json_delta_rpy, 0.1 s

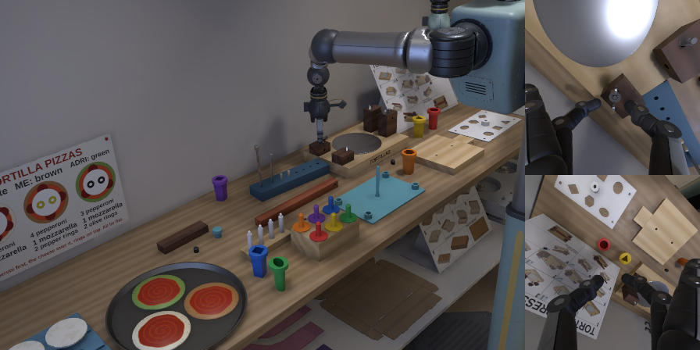R 476 -352 322, 0 0 -100, -64 77 0, 25, tips 0 -22 144, 23 101 131, 0 21 146, -23 98 133. L 641 111 103, 6 -6 -100, -70 71 -8, 34, tips 0 27 145, 23 -102 130, 0 -24 146, -23 -101 130. Base. Camera -651 1466 949, 68 -56 -47, -67 -74 -8

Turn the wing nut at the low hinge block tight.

{"right": {"grip": 0.21}, "left": {"position": {"x": 2.7, "y": -1.9, "z": -0.2}, "rotation": {"roll": 0.7, "pitch": 0.6, "yaw": 0.0}}}
